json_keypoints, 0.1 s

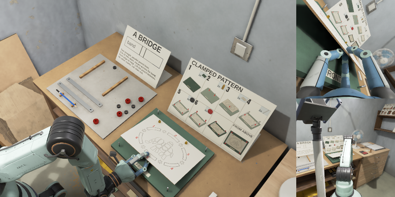R 465 -278 64, 100 -8 0, -7 -87 48, 0, tips 0 -6 145, 9 5 147, -5 2 145. Base. Camera 72 -680 1147, 44 45 -78, 72 -70 1
{"arm": {"points": [345.9, -267.8, 63.5, 466.2, -268.8, 58.8, 464.8, -286.3, 68.4], "thumb": [0.0, -6.5, 145.5], "index": [9.1, 4.8, 146.7], "middle": [-5.3, 1.5, 145.1]}, "base": [0.0, 0.0, 0.000]}

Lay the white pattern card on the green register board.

{"arm": {"points": [346.1, -266.4, 66.8, 466.4, -254.4, 46.8, 464.5, -297.8, 70.7], "thumb": [0.0, 17.0, 128.8], "index": [-22.0, -13.0, 119.6], "middle": [22.7, -13.2, 119.4]}, "base": [0.2, -0.2, 0.000]}
